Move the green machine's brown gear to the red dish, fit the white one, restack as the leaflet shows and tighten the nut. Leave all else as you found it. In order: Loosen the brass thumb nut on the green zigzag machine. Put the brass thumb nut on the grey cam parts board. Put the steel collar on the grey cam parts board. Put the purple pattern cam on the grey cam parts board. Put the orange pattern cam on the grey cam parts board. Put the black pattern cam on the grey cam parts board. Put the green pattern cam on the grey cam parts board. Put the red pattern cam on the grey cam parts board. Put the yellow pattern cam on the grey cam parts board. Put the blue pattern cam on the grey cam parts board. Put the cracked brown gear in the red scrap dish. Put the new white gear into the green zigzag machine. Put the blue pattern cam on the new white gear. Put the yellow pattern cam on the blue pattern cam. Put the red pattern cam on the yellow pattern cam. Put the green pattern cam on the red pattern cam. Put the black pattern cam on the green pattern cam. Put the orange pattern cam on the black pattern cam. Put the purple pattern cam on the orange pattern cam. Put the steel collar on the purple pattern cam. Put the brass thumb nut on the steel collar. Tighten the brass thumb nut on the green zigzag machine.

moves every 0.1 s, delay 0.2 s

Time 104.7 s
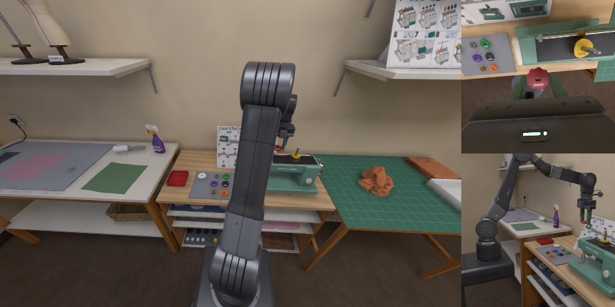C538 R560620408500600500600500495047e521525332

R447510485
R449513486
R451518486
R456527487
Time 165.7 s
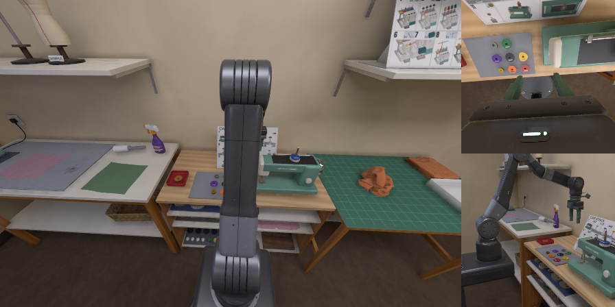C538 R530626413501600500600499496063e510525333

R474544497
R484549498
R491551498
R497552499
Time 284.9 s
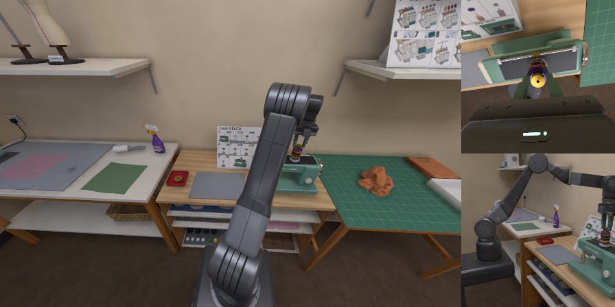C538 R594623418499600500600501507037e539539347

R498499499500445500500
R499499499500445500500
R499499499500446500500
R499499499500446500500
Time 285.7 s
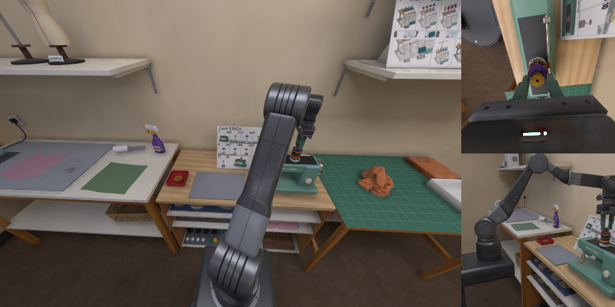C538 R594623418500600500498500600037e539539347

R499499499500461500500
R498499499500474500500
hold
hold
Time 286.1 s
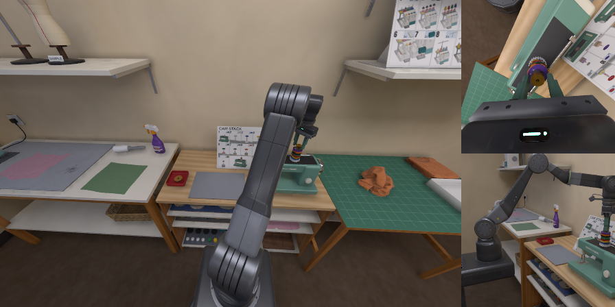C538 R594623418500600500434500576037e539539347

R499499499500500500500
R499499499500500500463
hold
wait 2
R499499499
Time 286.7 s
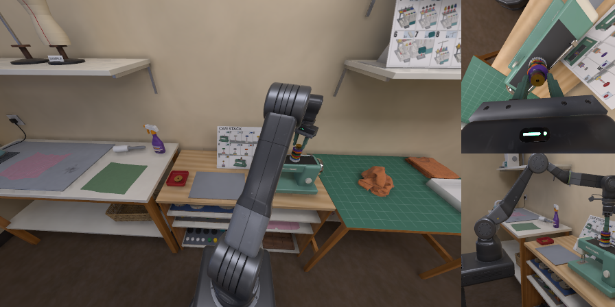C538 R594623418500600500433500574029e539539347

hold
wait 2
R499499499501512500500
R499499499501526500500
R499499500500540500500
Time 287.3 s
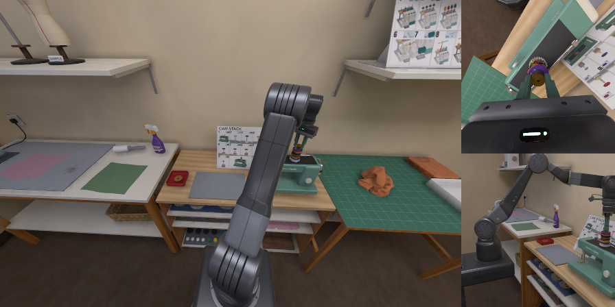C538 R594623418499600500434500576027e539539347

R499499500500549500500
R498499500500553500500
R499499500500554499500
R499499500500555499500
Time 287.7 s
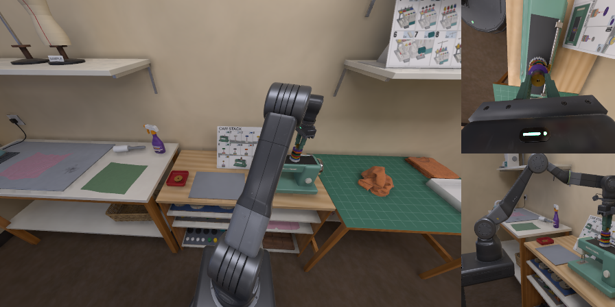C538 R594623418499600500501500600027e539539347

R499499500500555500500
R499499500500554500500
R499499500500554500500
R499499500500555500500
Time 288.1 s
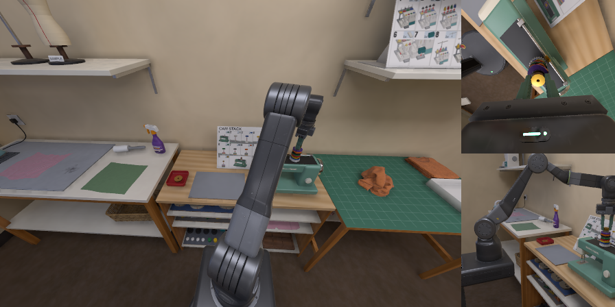C538 R594623417500600500566500575027e539539347

R499499501500555500500
R499499501500554500500
R499499501500554500500
R499499501500555500500
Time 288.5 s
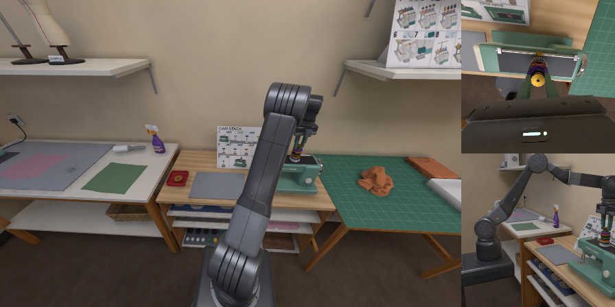C538 R594623417500600500600500503027e539539347

R499499501501555500500
R499499501501554500500
R500499500500554499500
R500499500500554499500
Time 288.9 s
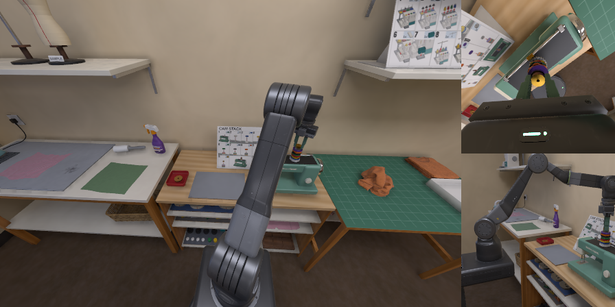C538 R593623417499600500571500430027e539539347

R500499500500555499500
R500499500500555499500
R500499500500554499500
R500499500500554499500
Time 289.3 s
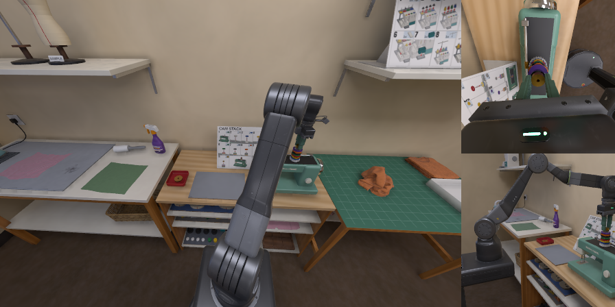C538 R593623418499600500488500401027e539539347

R500499500500555500500
R500499500500555500500
R500499500500554499500
R499499500500554500500
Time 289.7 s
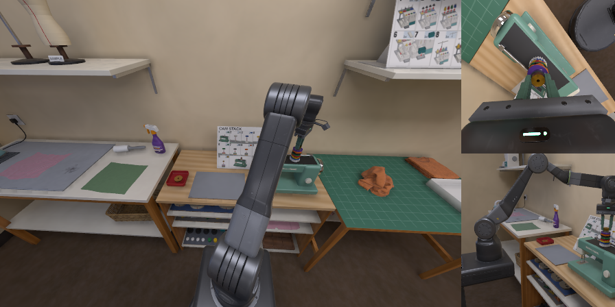C538 R594623418499600500419500441027e539539347

R499499499500553500500
R499499499500545500500
R499499499500533500500
R499499499500518500500
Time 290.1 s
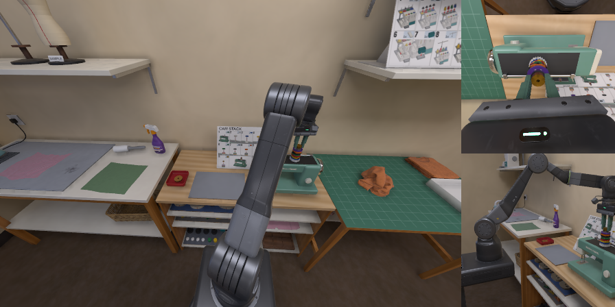C538 R594623418500600500401500512027e539539347

hold
R499499499500501500500
hold
R499499499500500500510
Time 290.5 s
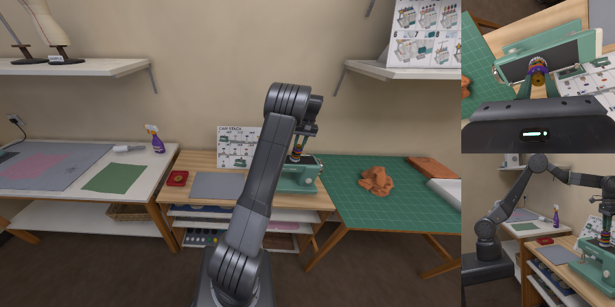C538 R594623417500600500404500528027e539539347

hold
hold
hold
R499499499500498500500
R499499499500487500500
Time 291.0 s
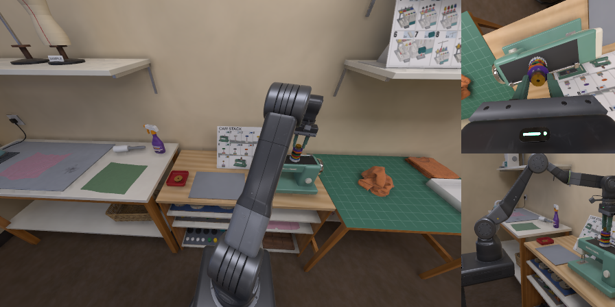C538 R594623417500600500404500528037e539539347

R499499499500474500500
R499499499500461500500
R499499499500451500500
R499499499500446500500
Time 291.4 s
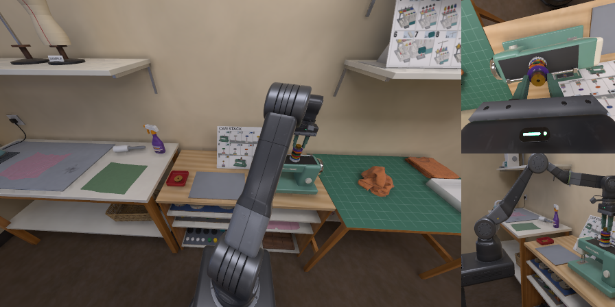C538 R594623418499600500400499501037e539539347

R498499499501445500500
R498499499501445500500
R499499499500445500500
R499499499500445500500
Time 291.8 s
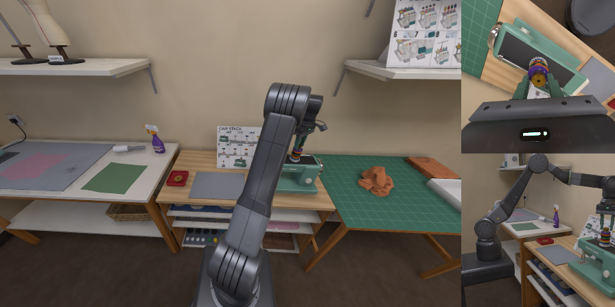C538 R594623418500600500423500437037e539539347

R499499499500445500500
R499499499500445500500
R499499499500445500500
R499499499500445500500
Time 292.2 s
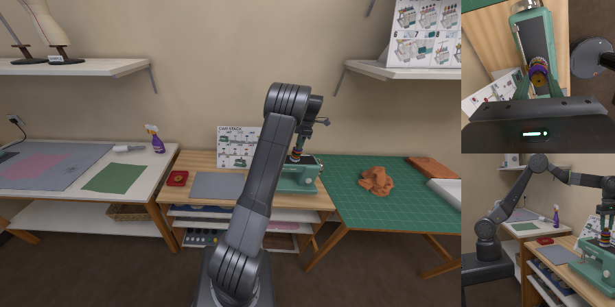C538 R594623417500600500504500400037e539539347

R499499499500445500500
R499499499500445500500
R499499499501445500500
R499499499501444500500
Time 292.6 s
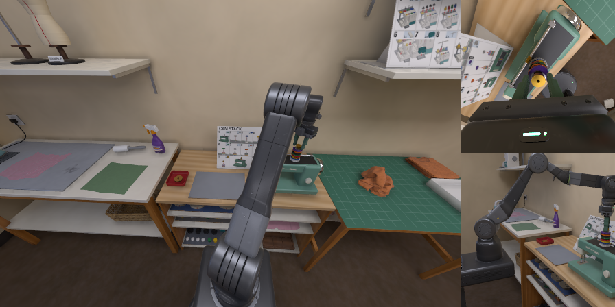C538 R594623418500600500569500427037e539539347

R499499499500444500500
R499499499500445500500
R499499499500445500500
R499499499500445499500
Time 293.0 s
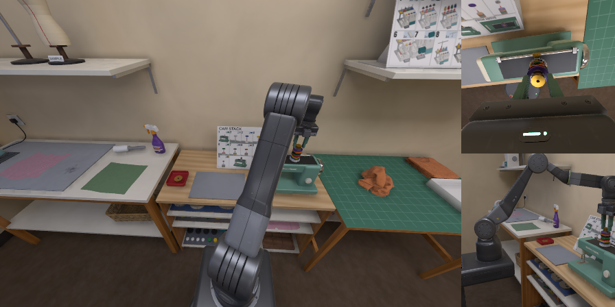C538 R594623418499600500599501512037e539539347

R499499499500445499500
R498499499500445500500
R499499499500445500500
R499499499501445500500
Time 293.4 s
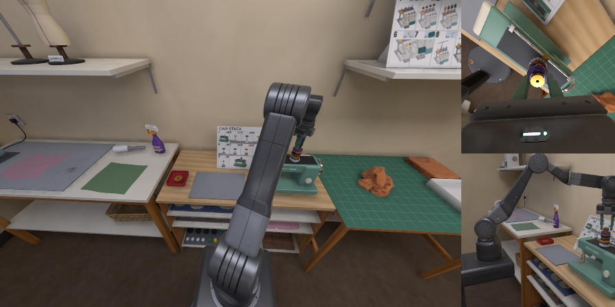C538 R594623418500600500567500574037e539539347

R499499499500445500500
R499498499500445500500
R499499499500447500500
R499499499500455500500
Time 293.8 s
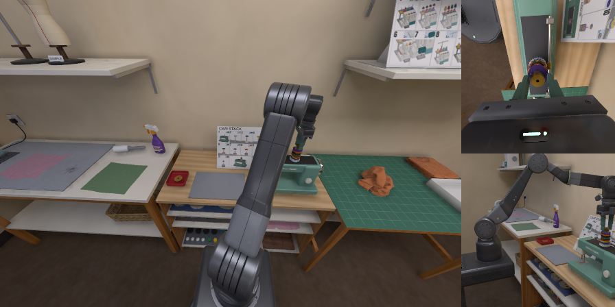C538 R594623418500600500481500598037e539539347

R499499499500467500500
R498499499501482500500
hold
R499499499500499500500
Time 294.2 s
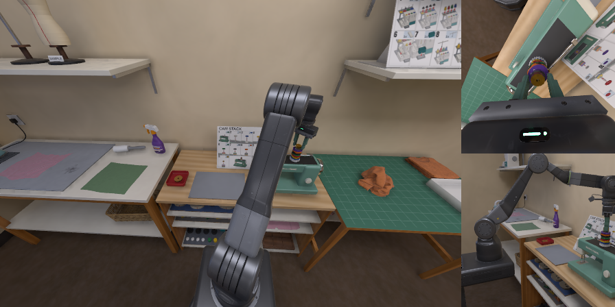C538 R594623418500600500432500573037e539539347

R500499499500500500463
R499499499
hold
hold
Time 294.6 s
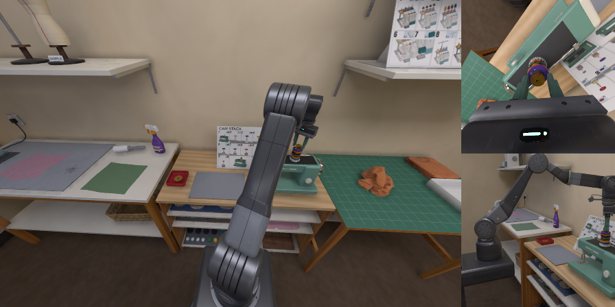C538 R594623418500600500427500569037e539539347

hold
hold
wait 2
R499499500500512500500
R499499500500525500500
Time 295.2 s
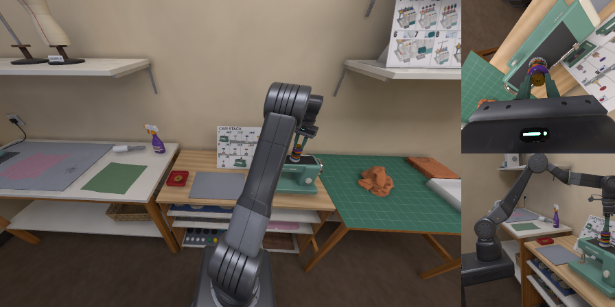C538 R594623417500600500428500569027e539539347

R499499500500538500500
R499499500500548500500
R499499500500552500500
R499499500500553500500
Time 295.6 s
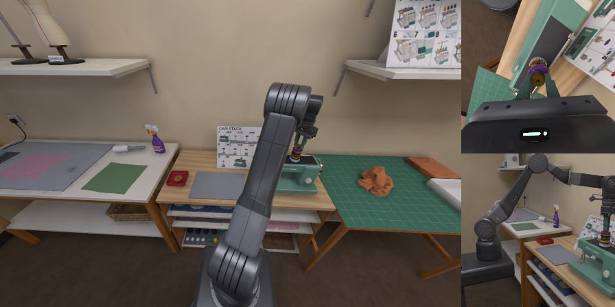C538 R594623418500600500454500589027e539539347

R499499500500553500500
R499499500500553500500
R499499500500553500500
R499499500500553500500
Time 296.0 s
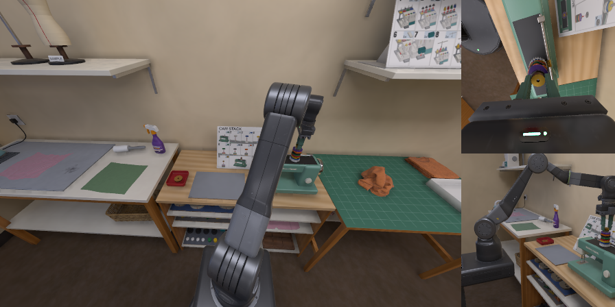C538 R594623418499600500539500592027e539539347

R499499500499553500500
R499499500499553500500
R499499500500553500500
R499499499500552500500
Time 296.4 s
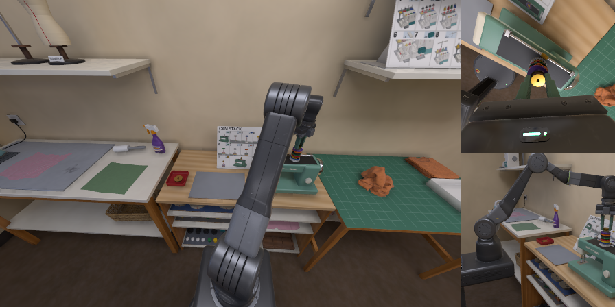C538 R594623418500600500588500547027e539539347

R499499499500544500500
R499499499500533500500
R499499499500519500500
hold
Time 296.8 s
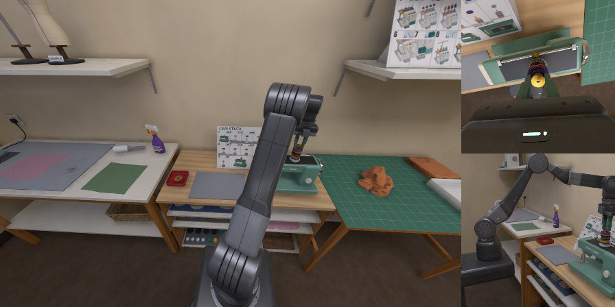C538 R594623418500600500596500472027e539539347

hold
R499499499500502500523
hold
hold
hold
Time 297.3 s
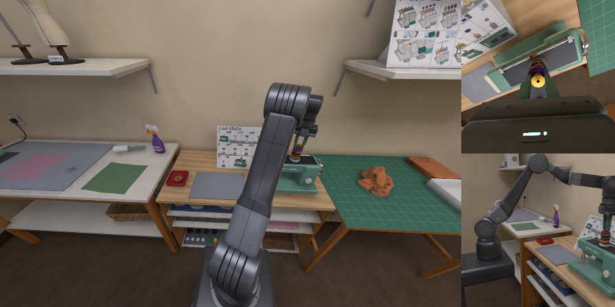C538 R594623418500600500593500462027e539539347

hold
hold
R498498499
R498492499
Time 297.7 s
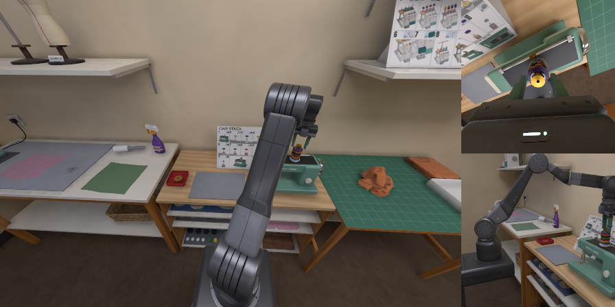C538 R594623418499600500592500461050e539539347

R499484499
R499475499
R499469497
R499469493501498500500
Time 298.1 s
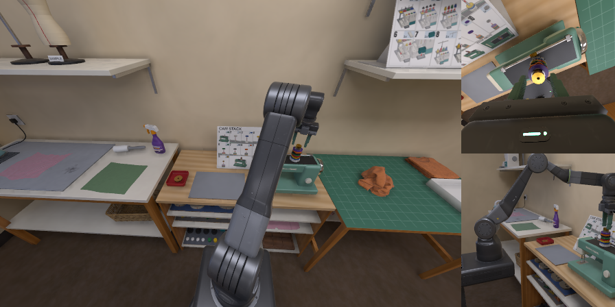C538 R594617418499600500592500461050e539538346

R499473488500495500500
R498479481500490500500
R497484476500486500500
R497487473500484500500
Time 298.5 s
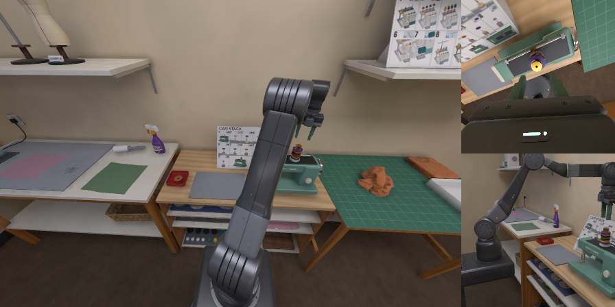C538 R593607414500600500594500466050e537535342

R498489473500484500500
R498491477500486500500
R498493483500490499500
R499496491500495499500
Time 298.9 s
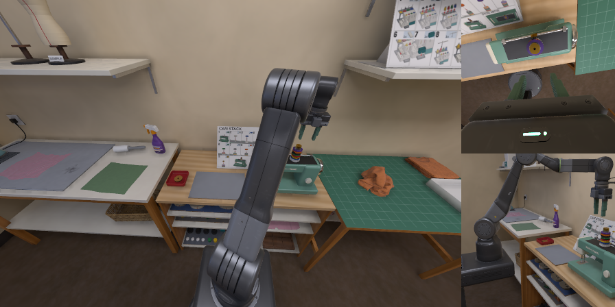C538 R593601402499600500600501491050e534528332

R499499496
hold
hold
hold
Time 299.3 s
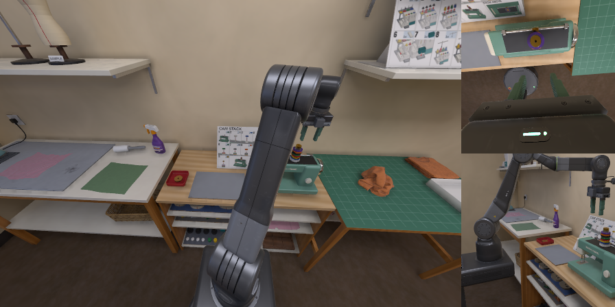C538 R593601400500600500600500495050e534527330

hold
hold
hold
hold
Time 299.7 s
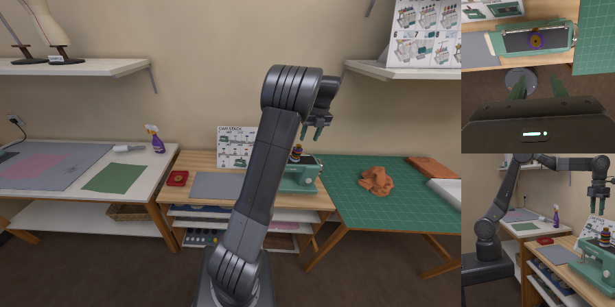C538 R593601400500600500600500495050e534527330

hold
hold
hold
hold
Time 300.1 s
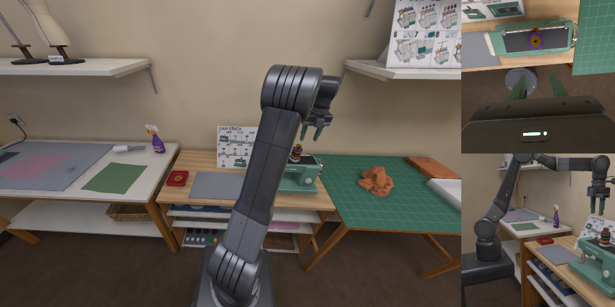C538 R593601400500600500600500495050e534527330

done
